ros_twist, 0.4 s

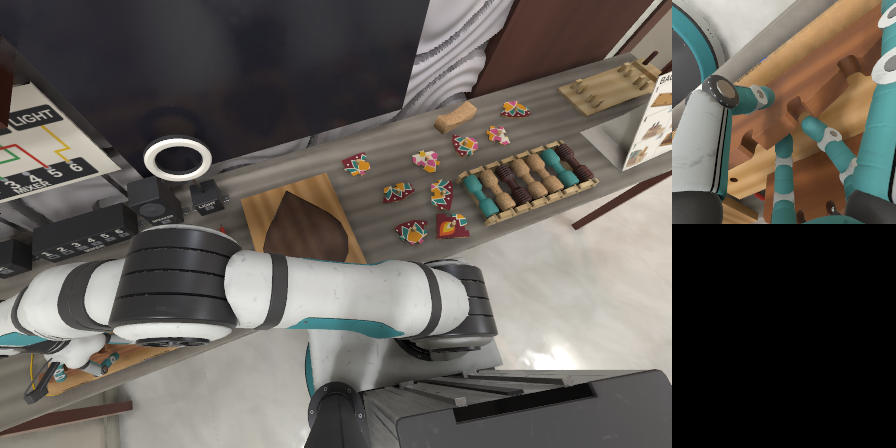R 132 666 116, -1 0 -100, 98 20 -1, 36, tips 0 -27 146, 102 -33 138, 15 20 146, -15 21 146, -103 -33 137. Base. Camera 1 182 843, 43 -7 -90, -16 -99 0

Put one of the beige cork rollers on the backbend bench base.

twist: {linear: {x: 0.014, y: -0.029, z: 0.109}, angular: {x: 0.00, y: 0.00, z: 0.00}}
gripper: {position: 0.036}
thumb: {thumb_x: 0.000, thumb_y: 0.002, thumb_z: 0.001}
index: {index_x: 0.014, index_y: -0.005, index_z: -0.011}
middle: {middle_x: -0.003, middle_y: -0.001, middle_z: 0.002}
ring: {ring_x: 0.002, ring_y: -0.003, ring_z: 0.002}
little: {little_x: -0.013, little_y: -0.004, little_z: -0.012}
cmd_vel: {linear: {x: 0.000, y: 0.000}, angular: {z: 0.000}}
